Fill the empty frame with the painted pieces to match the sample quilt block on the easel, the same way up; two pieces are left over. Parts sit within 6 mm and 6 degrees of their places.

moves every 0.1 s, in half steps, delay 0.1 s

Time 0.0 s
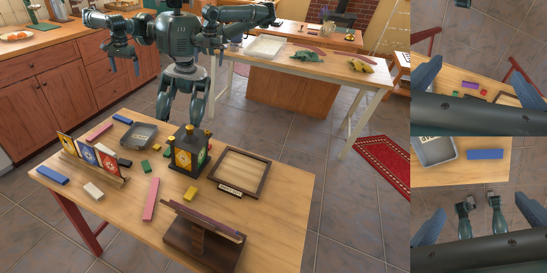C540 R412621498500600500405500530110e363576555 L507611512500600500595500469110e575562546

hold
B502501500
B506505501
B512509503
B519514505
B525519506
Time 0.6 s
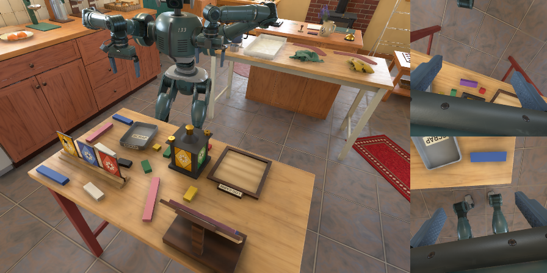C540 R414621494500600500404500530110e364576551 L510611508500600500595500470110e576562543

B530523507
B534526508
B538529509
B542532510
B545535511
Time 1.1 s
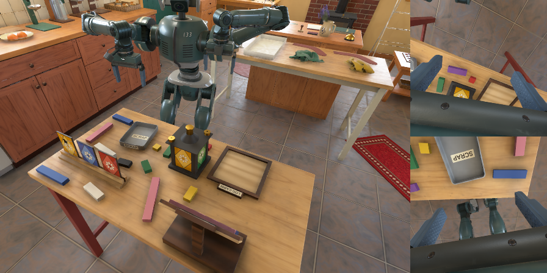C540 R425621471500600500404500527110e373576528 L520611488500600500596500473110e585562527

B547537512
B548537512
B549537512
B549537511
B548536511
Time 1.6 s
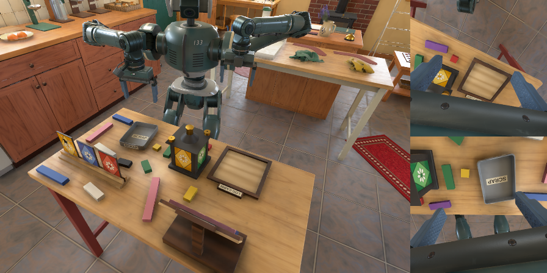C540 R443621438500600500403500522110e388576494 L538611459500600500597500477110e600562501

B546535511
B543534511
B540531510
B536528509
B531524507
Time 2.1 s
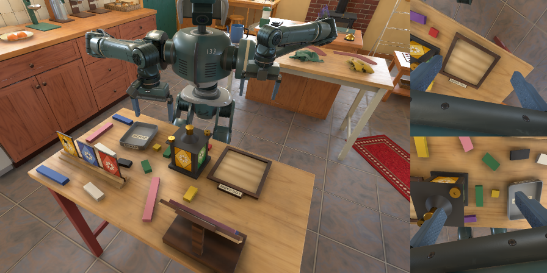C540 R461621409500600500402500518110e404576462 L555611434500600500598500481110e616562478

B527520506
B521516505
B516512504
B509507502
hold
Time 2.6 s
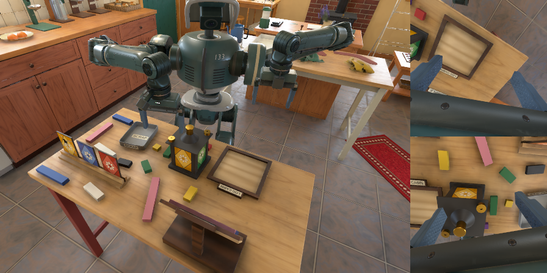C540 R470621394500600500401500516110e413576444 L563611422500600500599500483110e624562465

hold
hold
hold
hold
hold
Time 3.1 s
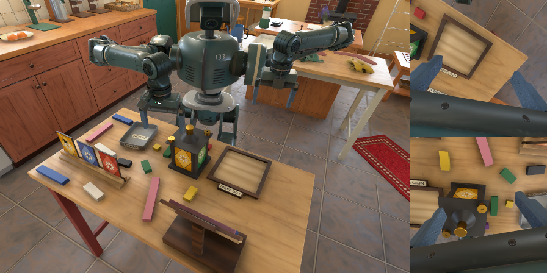C540 R470621394500600500401500516110e414576443 L563611422500600500599500483110e625562465

R495498502
R476494508
R450486516
R425478526
R408474533
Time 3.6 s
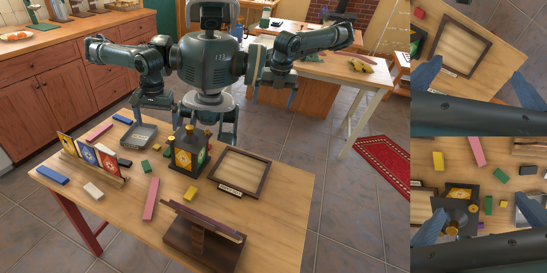C540 R463619397500600500401500516110e409576446 L563611421500600500599500483110e625562465

R399472534
R399472534
R399472534e444500563
R398470536e449500565
R400470537e456502563
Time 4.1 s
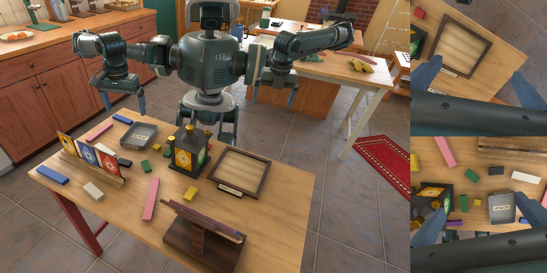C540 R435611406500600500401501516110e392576462 L563611421500600500599500483110e625562465

R401474535e462496565
R413476530e470498555
R429480526e479502541
R461490514
R488496504
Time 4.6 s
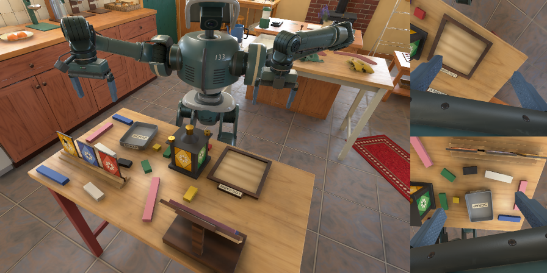C540 R412604415500600500401500517110e382577478 L563611422500600500599500483110e625562465

hold
R501500498
hold
hold
L504500499499498502500
L509500499499494504500
